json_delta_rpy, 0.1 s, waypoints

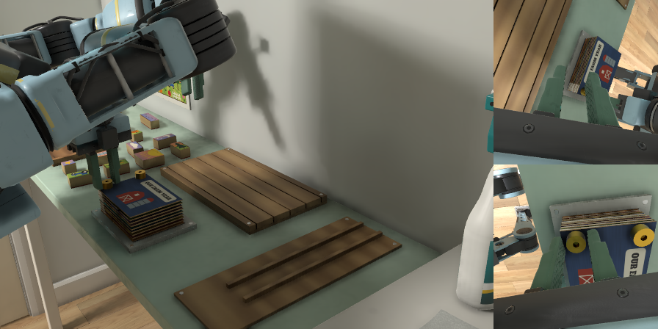R 343 78 858, 0 1 -100, 99 12 1, 27. L 549 80 993, -31 -55 -77, -87 -16 47, 24. Base. Camera 40 -853 1278, 52 76 -39, 81 -58 -5

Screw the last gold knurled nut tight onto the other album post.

{"right": {"position": {"x": 0.5, "y": -0.1, "z": -0.9}, "rotation": {"roll": -0.3, "pitch": 0.0, "yaw": 41.8}}, "left": {"position": {"x": -0.1, "y": 0.0, "z": -0.7}, "rotation": {"roll": -0.3, "pitch": -0.1, "yaw": -0.3}}, "base": {"forward": 0.3, "left": 0.0, "turn_left": 0.0}}
